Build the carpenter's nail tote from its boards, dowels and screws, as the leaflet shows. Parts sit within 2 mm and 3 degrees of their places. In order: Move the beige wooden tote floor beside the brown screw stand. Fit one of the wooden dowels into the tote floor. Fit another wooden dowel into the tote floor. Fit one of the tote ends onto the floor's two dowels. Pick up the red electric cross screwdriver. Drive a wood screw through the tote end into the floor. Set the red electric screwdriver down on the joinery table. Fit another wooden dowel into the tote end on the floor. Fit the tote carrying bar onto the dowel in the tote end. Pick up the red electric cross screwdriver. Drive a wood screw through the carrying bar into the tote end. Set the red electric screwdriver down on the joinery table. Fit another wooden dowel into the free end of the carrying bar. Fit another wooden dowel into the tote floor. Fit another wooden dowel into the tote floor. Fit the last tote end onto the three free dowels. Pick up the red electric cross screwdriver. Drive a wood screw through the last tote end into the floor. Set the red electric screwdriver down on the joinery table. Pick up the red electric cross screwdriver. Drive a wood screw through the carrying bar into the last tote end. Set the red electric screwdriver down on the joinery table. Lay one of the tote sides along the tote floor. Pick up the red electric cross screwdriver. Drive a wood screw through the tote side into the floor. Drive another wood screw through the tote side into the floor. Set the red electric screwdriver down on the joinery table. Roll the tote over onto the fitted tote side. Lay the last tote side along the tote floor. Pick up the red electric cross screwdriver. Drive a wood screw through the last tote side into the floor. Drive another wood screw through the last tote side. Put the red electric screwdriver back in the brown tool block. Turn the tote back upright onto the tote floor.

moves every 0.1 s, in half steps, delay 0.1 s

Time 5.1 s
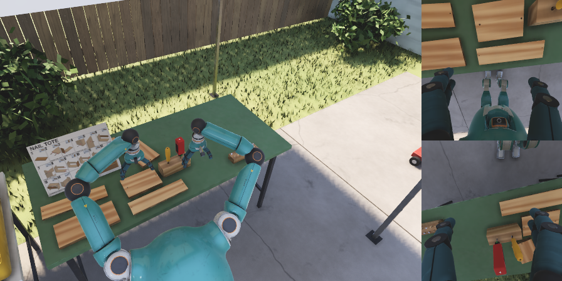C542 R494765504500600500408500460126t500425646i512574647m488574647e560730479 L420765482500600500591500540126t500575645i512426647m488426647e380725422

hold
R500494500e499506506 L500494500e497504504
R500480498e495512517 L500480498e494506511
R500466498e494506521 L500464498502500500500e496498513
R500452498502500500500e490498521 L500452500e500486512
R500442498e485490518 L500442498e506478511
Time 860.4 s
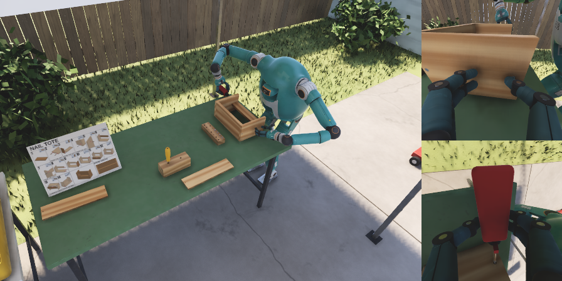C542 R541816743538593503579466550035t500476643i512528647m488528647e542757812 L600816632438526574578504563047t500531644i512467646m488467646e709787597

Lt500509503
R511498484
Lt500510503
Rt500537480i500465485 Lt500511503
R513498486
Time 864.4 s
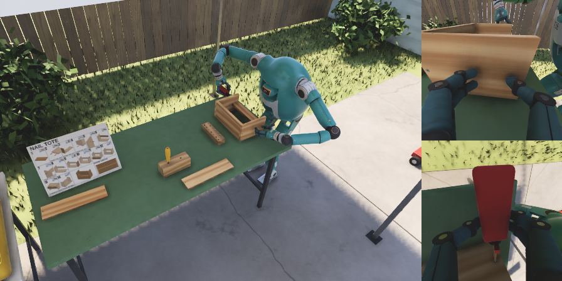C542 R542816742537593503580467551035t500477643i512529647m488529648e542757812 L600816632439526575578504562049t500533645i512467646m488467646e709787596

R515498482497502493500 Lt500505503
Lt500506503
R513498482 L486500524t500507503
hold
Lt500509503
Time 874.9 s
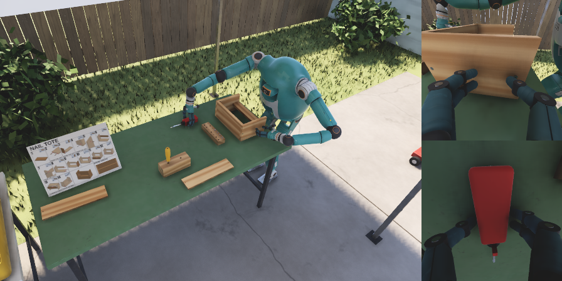C542 R471828659490598481556490418064t500460644i512542647m488541647e528769725 L602816631437525574577504564050t500534645i512467646m488467646e711787598

R499512508t500486501i500499500
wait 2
Rt500494501
Rt500495501
Rt500496501
Rt500497501
Rt500498500
Rt500499500
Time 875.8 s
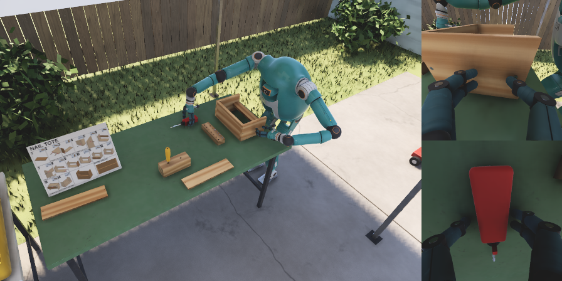C542 R471828659489598482556491418070t500454646i512541646m488541647e528769725 L602816631437525574577504564050t500534645i512467646m488467646e711787598

Rt500499500
Rt500500501
R499510506 L500500498
R499496504t500501500 L506496489
R499476504 L512490478
R500450502t500502500 L515488474
R502436500t500502500 L514490478
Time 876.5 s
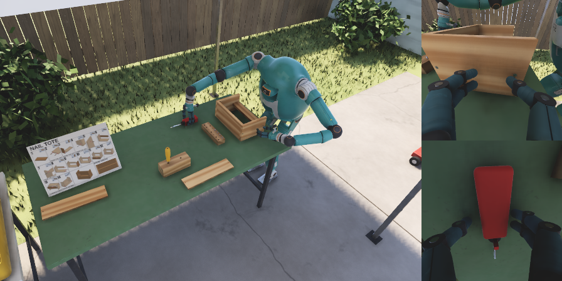C542 R471822660490598482556490418068t500456646i512541646m488541647e527767726 L604814627437525574577504564050t500534645i512467646m488467646e712785598

R502430500 L508494487e505486497
R500426500
R498414500
R498408500
R500404500
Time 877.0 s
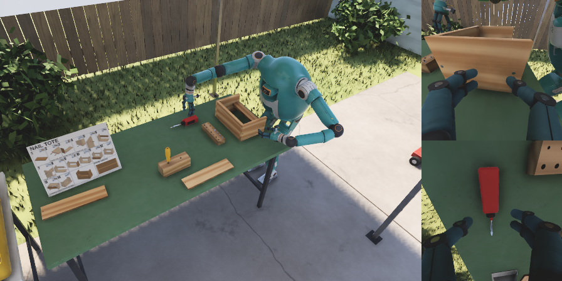C542 R471800660490598481556490418067t500457646i512541646m488541647e525757726 L605813626437525574577504564050t500534645i512467646m488467646e713783597

R500414500
R500434500e499454492
R500456498
R500478500
hold
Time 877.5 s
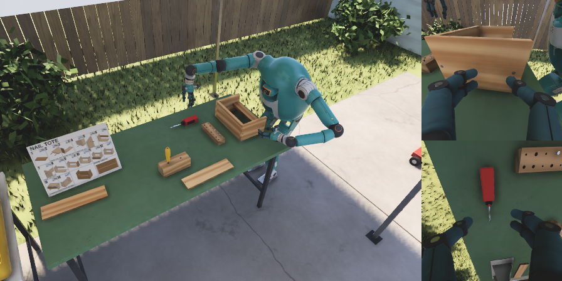C542 R471784660491598482556490418067t500457646i512541646m488541647e525747724 L605813626437525574577504564050t500534645i512467646m488467646e713783597

hold
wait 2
B500501500
B499503500
R500500500 B497507500
B496511500
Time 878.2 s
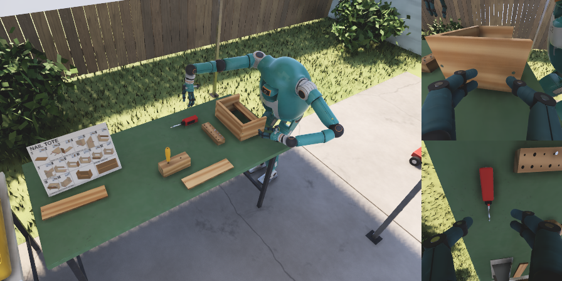C542 R472785659491598482556490418067t500457646i512541646m488541647e526747723 L606813625437525574577504564050t500534645i512467646m488467646e714783596

B495514500
B493517499
B492521499
B491524499
B490526499
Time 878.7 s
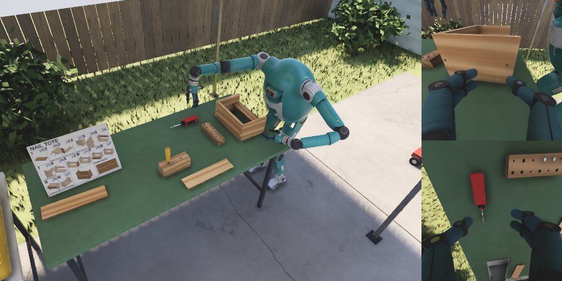C542 R481784653491598482556490418067t500457646i512541646m488541647e535747717 L614813619437525574577504564050t500534645i512467646m488467646e723783590

B489529499
B488531499
B488533499
B487535499
B486537499
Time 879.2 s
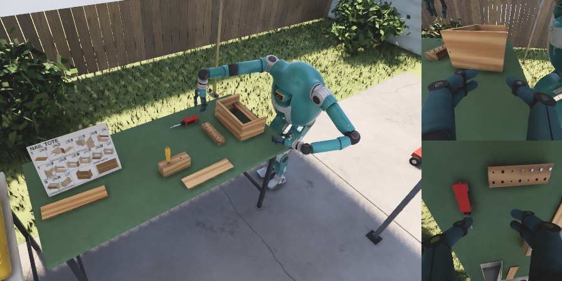C542 R496784643490598482555490417067t500457646i512541646m488541647e550747707 L629813609438525574577504564050t500534645i512467646m488467646e737783579

B486538499
B486538498
B486539498
B485539499
B485539499
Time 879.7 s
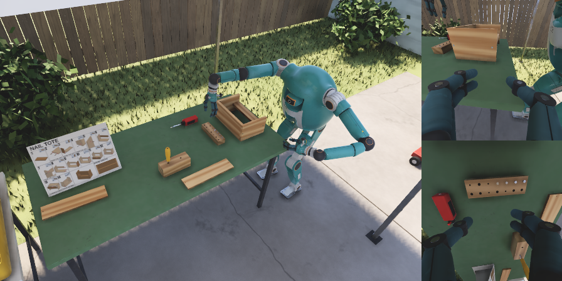C542 R513785631490598482555490417067t500457646i512541646m488541647e568747695 L647813596438525574577504563050t500534645i512467646m488467646e755783566

B485538499
B486538498
B487536499
B487535499
B488533499
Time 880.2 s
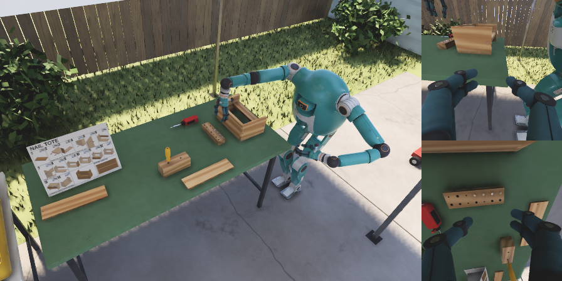C542 R531784620490598482555490417067t500457646i512541646m488541647e586747683 L664813583438525575578504563050t500534645i512467646m488467646e772783553

B488531499
B489528499
B490526499
B492523499
B493520499
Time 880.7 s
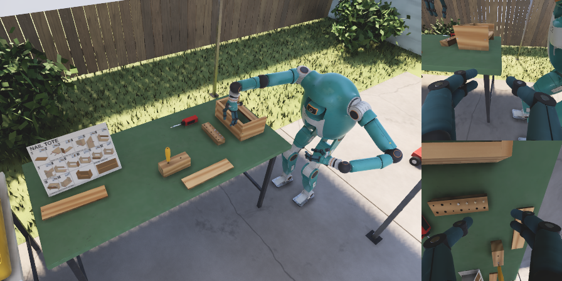C542 R544784611490598482554490417067t500457646i512541646m488541647e599747674 L677813574439525575578504562050t500534645i512467646m488467646e784783544

B494516499
B495513500
B496510500
B498506500
hold
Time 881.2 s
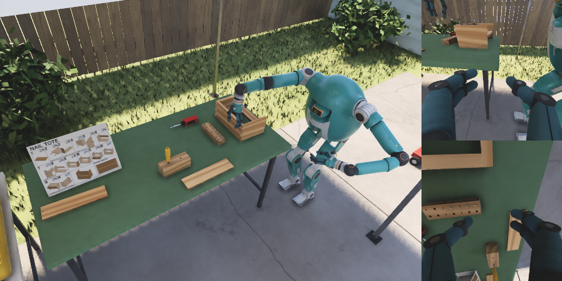C542 R549784607490598482554490417067t500457646i512541646m488541647e605747670 L682813570439525575578504562050t500534645i512467646m488467646e790783539

B500502498
B500503494
B500506489
B500509485
B500512480
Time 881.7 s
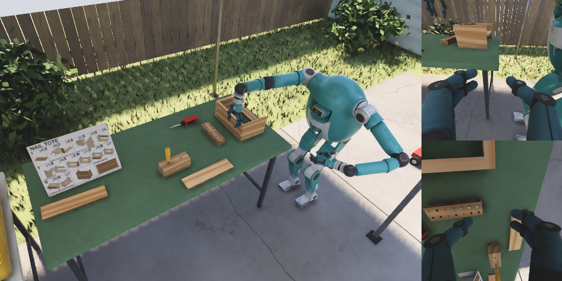C542 R549784610490598482552490415067t500457646i512541646m488541647e606747672 L681813570441525577580504560050t500534645i512467646m488467646e787783536

B500515475
B500517471
B500519467
B501521463
B501524459
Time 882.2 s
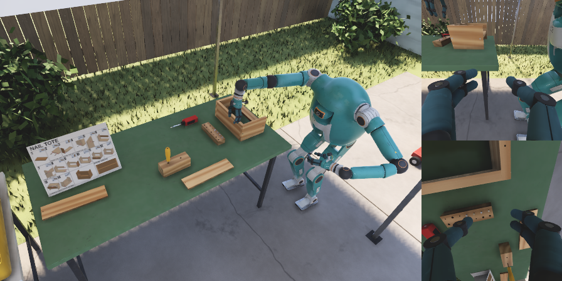C542 R549784623488598483542490410067t500457646i512541646m488541647e613747678 L676813567450525583586504551050t500534645i512467646m488467646e778783521

B501526456
B501528452
B501529449
B502531446
B502533443
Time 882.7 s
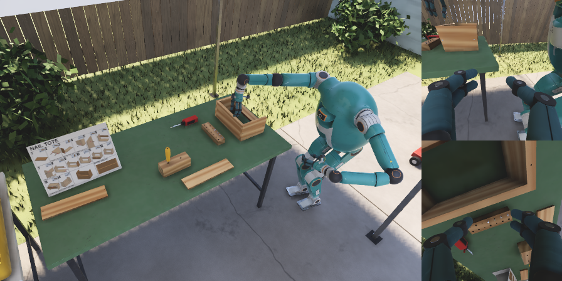C542 R553784643485598486524490404067t500457646i512541646m488541647e626747685 L667813565466525591594504534050t500534645i512467646m488467646e759783501

B502535440
B502536438
B502537436
B502538435
B502539433
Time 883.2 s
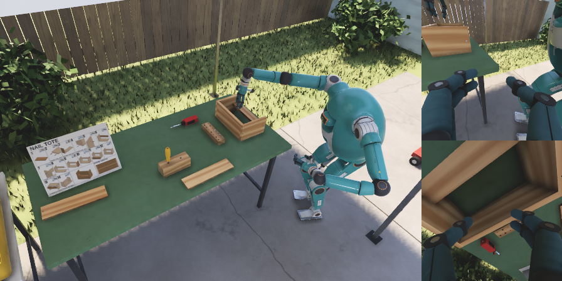C542 R562784667482598490501490401067t500457646i512541646m488541647e643747690 L655813564488525596599504511050t500534645i512467646m488467646e729783481

B503539432
B503540431
B503540431
B502540431
B502540431
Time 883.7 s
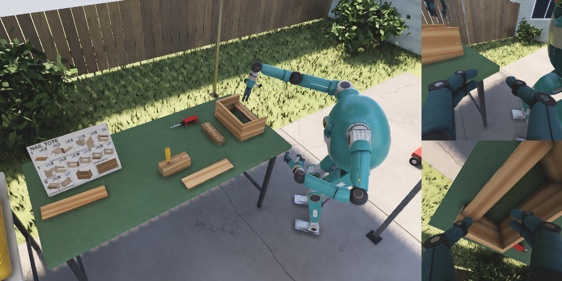C542 R579784689480598495475490404067t500457646i512541646m488541647e663747692 L642813567514525596599504485050t500534645i512467646m488467646e692783467

B503540431
B503539432
B502538433
B502538434
B502537436
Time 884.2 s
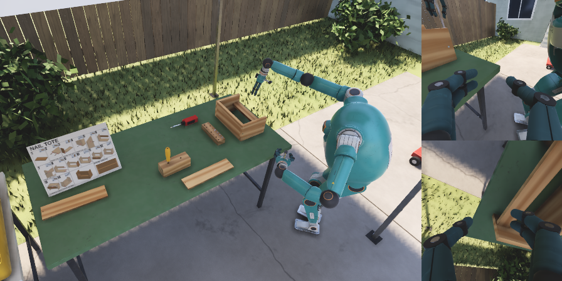C542 R601784707479598500452490413067t500457646i512541646m488541647e683747688 L631813573537525589592504460050t500534645i512467646m488467646e654783463

B502536438
B502534441
B502533443
B502531446
B501529449
